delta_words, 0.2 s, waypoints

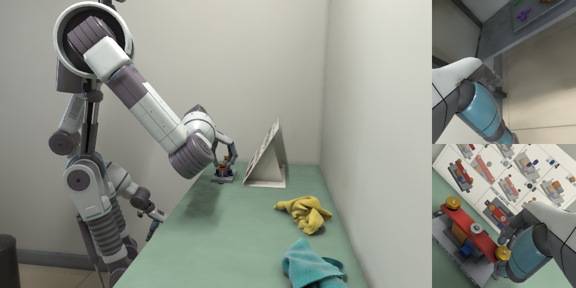R 30 411 1620, 1 100 0, 99 -1 14, 32, tips 21 32 153, 34 84 155, 9 84 154. L -273 836 1729, -9 99 14, -98 -6 -19, 119, tips 22 14 152, 30 -130 154, 6 -130 154. Camera 1281, 0 20 98, 100 0 0

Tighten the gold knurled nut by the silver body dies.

R left 1 away 2 tipaway 0 close 14t500509500i500492500m500492500 L right 0 tipaway 0t500500500
